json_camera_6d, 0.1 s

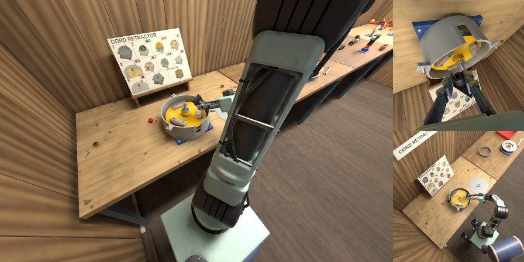R 36 -127 660, -73 -2 68, -61 45 -65, 29. Base. Camera 1461, 0 -64 -77
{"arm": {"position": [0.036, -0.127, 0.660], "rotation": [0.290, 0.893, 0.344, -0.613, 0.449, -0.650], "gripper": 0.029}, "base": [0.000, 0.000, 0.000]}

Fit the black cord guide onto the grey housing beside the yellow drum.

{"arm": {"position": [0.033, -0.093, 0.637], "rotation": [0.105, 0.988, 0.115, -0.595, 0.155, -0.788], "gripper": 0.016}, "base": [0.000, 0.000, 0.000]}
